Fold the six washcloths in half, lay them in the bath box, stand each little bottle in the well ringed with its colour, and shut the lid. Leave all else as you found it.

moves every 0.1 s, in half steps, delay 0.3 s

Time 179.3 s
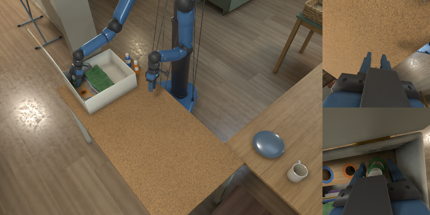C553 R340837555469592474437500577064e416765622 L479812517489597476542526587030e536787585

R509460508
R515448513
R523434517
R532426522
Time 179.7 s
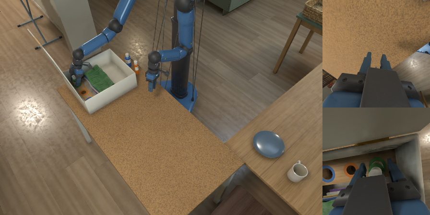C553 R340834555469591474437500577064e417766622 L479812517489597476542526587030e536787585

R540428526
R552440534
R563456540
R572472545501500498500
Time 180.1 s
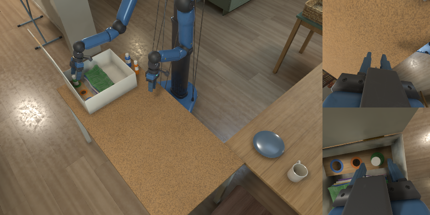C553 R345820558469591474436500577064e423772627 L479812517489597476542526587030e536787585

R576482546503500497500
R579488546
R580492544503500497500
R580494544
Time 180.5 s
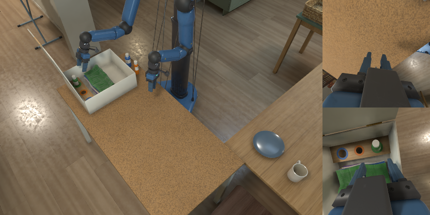C553 R358810567469591474437500577064e433779635 L479812517489597476542526587030e536787585

R579496546
R581500547503500497500
R581502547
R579502546
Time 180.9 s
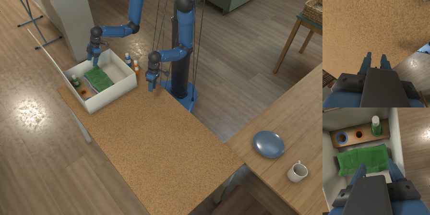C553 R376807577470592476437500577064e445784645 L479812517489597476542526587030e536787585

R579502546501500498500
R579504546
R578506548501500498500
R576506549
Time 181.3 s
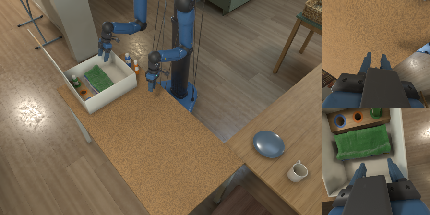C553 R393807588471593476437500577064e457787657 L479812517489597476542526587030e536787585

R574510549
R569518551
R564530551499500502500
R556544548497500503500
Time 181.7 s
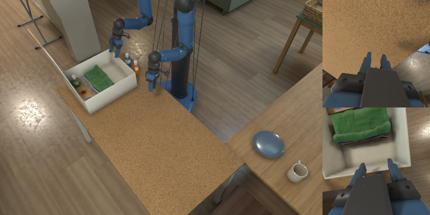C553 R411808598471593477437500577064e468786672 L479812517489597476542526587030e536787585

R541560535497500503500
R521578518497500503500
R506584505
R498576499497498500500
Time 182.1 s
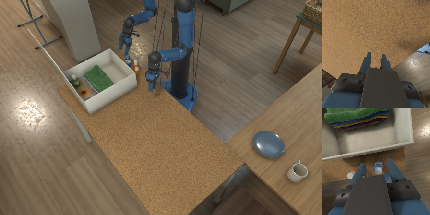C553 R424813608470593477437499577064e476780693 L479812517489597476542526587030e536787585

R497560497
R498546499500500500500
R498528499
R498510499
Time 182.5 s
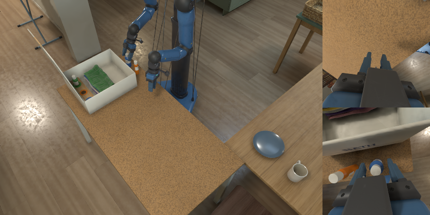C553 R428830612469592475437499577064e477777700 L479812518489597476542526587030e536787585

hold
R500500500
hold
R500500500500500500497
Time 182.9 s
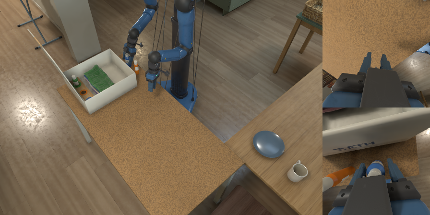C553 R427839611469591475436500577064e477777699 L479812518489597476542526587030e536787585

R500498500500500500497
hold
R500500500
hold
R500500500500500500497
hold
R500500500500500500497
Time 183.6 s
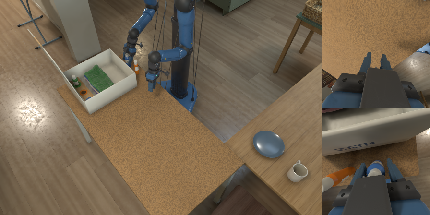C553 R427839611469591475436500577061e477777699 L479812518489597476542526587030e536787585

hold
R500498500500500500497
hold
R500500500500500500497
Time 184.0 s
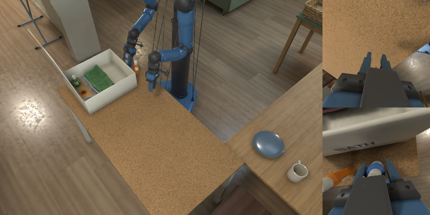C553 R427839611469591475436500577055e477777699 L479812517489597476542526587030e536787585

hold
R500500500500500500497
hold
R500500500500500500497
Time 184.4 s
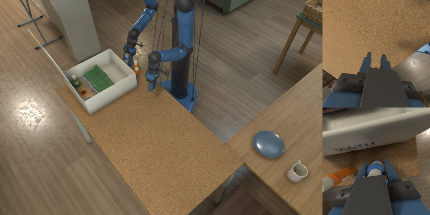C553 R427839611469592475436500577049e477777699 L479812517489597476542526587030e536787585

hold
R500500500500500500497
hold
R500500500500500500497
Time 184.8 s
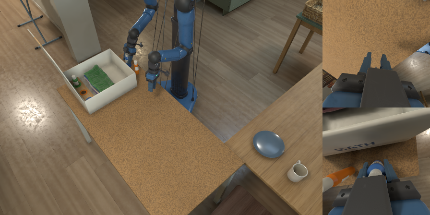C553 R427839611469591475436500577044e477777699 L479812517489597476542526587030e536787585

R500500500500500500497
R500500500500500500497
R500500500500500500497
R500500500500500500497
R500500500500500500497
R500490500500500500497
R500476500500500500497
R498458499500500500497
R495442496500500500497
R492428494500500500497
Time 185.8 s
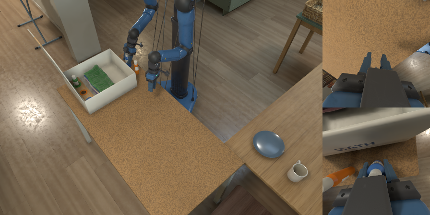C553 R427838611469592475436499577043e477777699 L479812517489597476542526587030e536787585

R489420491501500498497
R486416486504500495500
R481414479504500495500
R476422467503500497500
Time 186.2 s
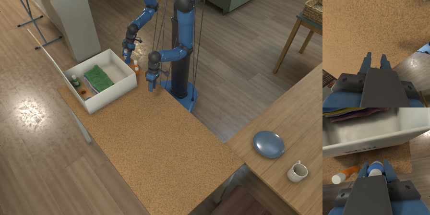C553 R426826610469592475436499577043e477778698 L479812518489597476542526587030e536787585

R472432453503500497500
R468452439
R463476426
R459492421500500500497
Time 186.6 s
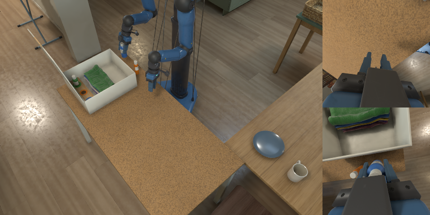C553 R422808606471593477436500577043e473783685 L479812518489597476542526587030e536787585

R461496420499500502497
R461498420499500502497
R461498420
R461496420499500502497
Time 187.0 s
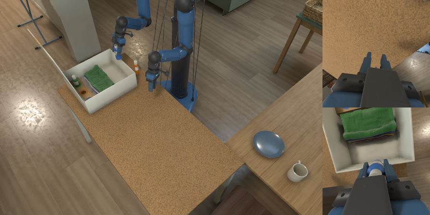C553 R414801590472593478436500577043e462787665 L479812517489597476542526587030e536787585

R461496420497500500497
R459498421496500502500
R458500423
R459502421
